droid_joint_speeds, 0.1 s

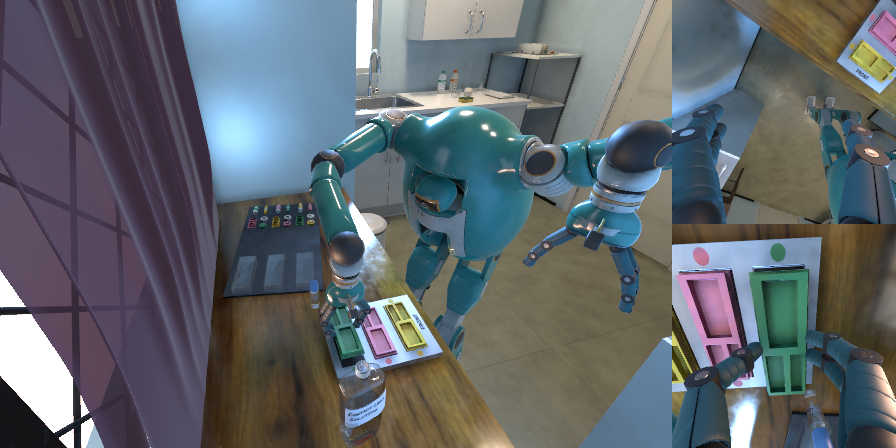R joints 105 20 -85 59 -90 78 -90, 558 40 58, 2 -2 -100, 88 -47 3, 45, tips 0 -32 145, 12 31 146, -12 31 147. L joints 56 123 -24 120 -58 87 -61, 341 398 303, 0 0 -100, 0 -100 0, 126, tips 0 75 145, 12 -74 147, -12 -74 147. Torso joints 431. Base. Camera 935 433 689, -57 -63 -53, -73 68 -2

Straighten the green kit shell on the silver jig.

[-0.05, -0.08, -0.06, -0.08, -0.10, -0.08, 0.04, 0.76, 0.000, 0.010, -0.010, 0.000, -0.011, 0.001, 0.000, -0.012, -0.009, 0.00, 0.00, 0.01, 0.00, 0.00, 0.00, 0.00, 0.00, 0.000, 0.000, 0.000, 0.000, 0.000, 0.000, 0.000, 0.000, 0.000, 0.000, 0.000, 0.000, 0.00]
